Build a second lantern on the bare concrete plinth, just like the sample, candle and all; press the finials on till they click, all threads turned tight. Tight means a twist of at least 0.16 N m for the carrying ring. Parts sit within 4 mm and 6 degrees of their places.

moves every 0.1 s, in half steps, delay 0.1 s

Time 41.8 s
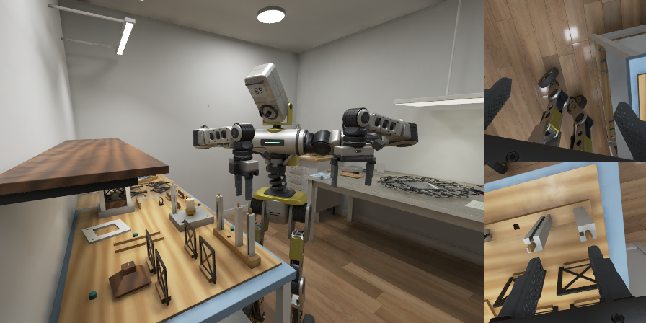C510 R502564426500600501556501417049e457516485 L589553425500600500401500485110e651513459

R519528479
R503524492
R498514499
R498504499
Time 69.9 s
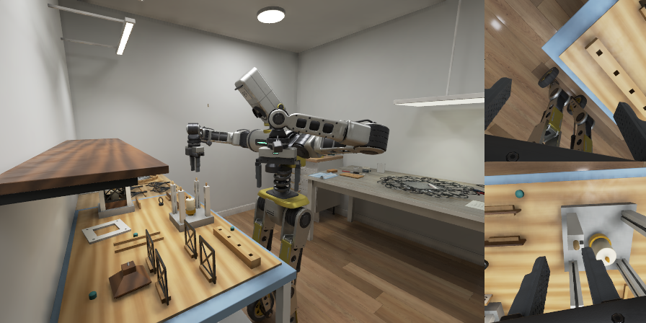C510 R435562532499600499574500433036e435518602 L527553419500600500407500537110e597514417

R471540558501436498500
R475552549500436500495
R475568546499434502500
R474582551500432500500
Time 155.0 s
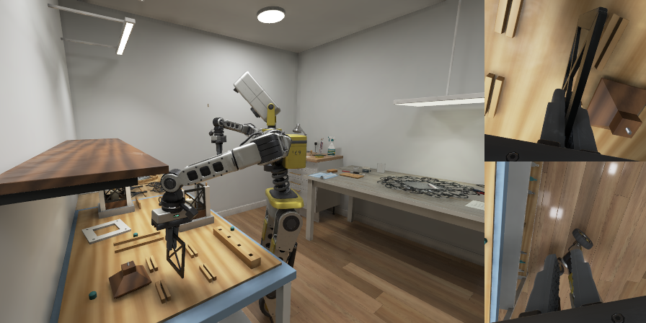C510 R458553618500600500550500587014e512514663 L444596409488599501429492430004e520520409

L514446601518464509500
L508444592526464502500
L501438588530466497500
L493430588528466496500
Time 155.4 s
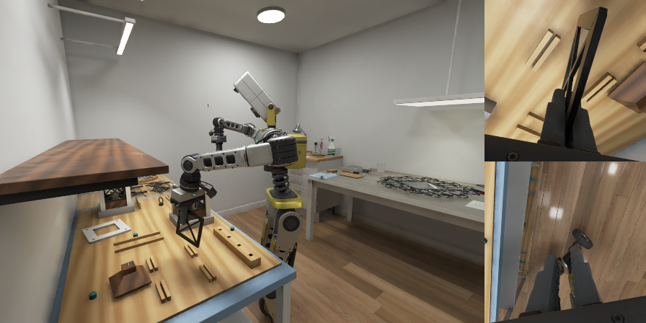C510 R458553618500600500550500587014e512514663 L448585431478597509451497413004e529521407

L489428590528468493500
L488430592529468492500
L483432592528464493500e468468509
L477434593526462495500e463464512
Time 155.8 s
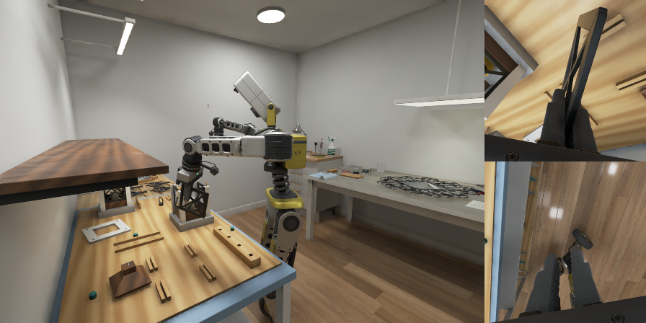C510 R458553618500600500550500587014e512514663 L446569450478595524475518405004e524517408

L472438597525460497500
L467444600524458498500
L463450598524456498500
L461458594525456497500
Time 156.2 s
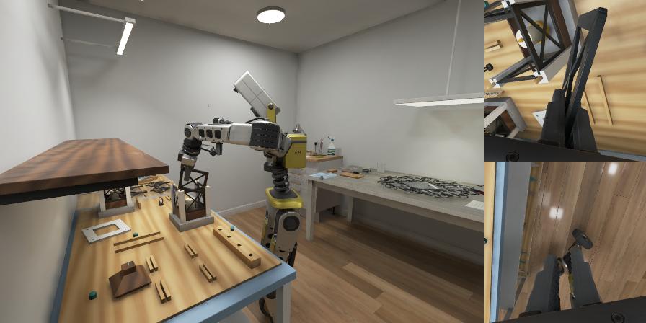C510 R458553618500600500550500587014e512514663 L440556471472590534504536407004e515510411

L460470595529462495500
L458484601530468493500
L456502597532474491500e440484540
L459520587532480491500
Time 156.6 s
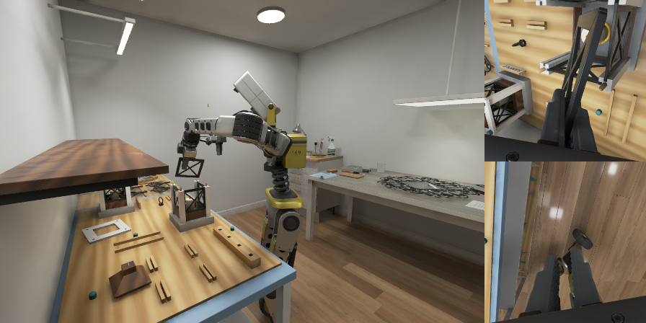C510 R458553618500600500550500587014e512514663 L431549493465584542532553421004e502504419

L470530563523488493500
L481534538515494496500
L491530516508496499500
L498524503
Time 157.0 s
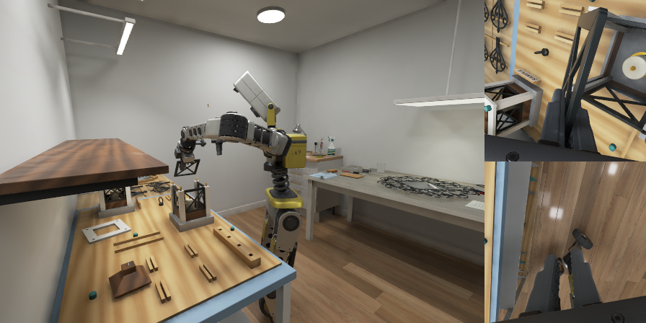C510 R458553618500600500550500587014e512514663 L425554508464577553542564435004e492505425

L500514500
hold
hold
L501500498
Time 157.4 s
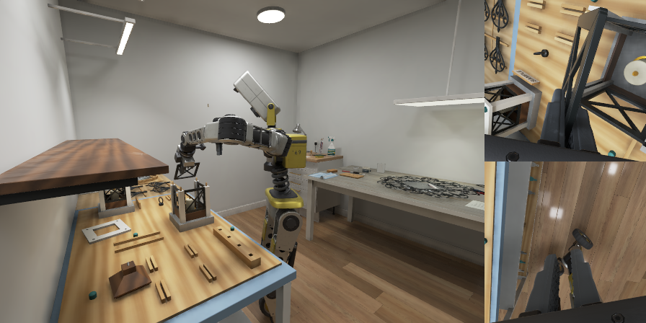C510 R458553618500600500550500587014e512514663 L424558508464576553543564437004e491506425

hold
hold
L500508500
L500516497
L501522498
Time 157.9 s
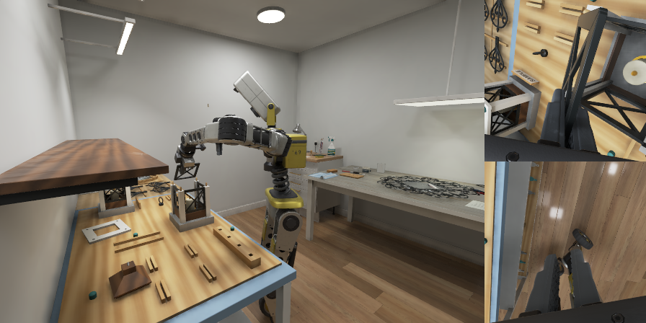C510 R458553618500600500550500587014e512514663 L424559508464577553543564437004e491507425

L500524500
L500520500
L500514500498500499500
L499506502494500498500
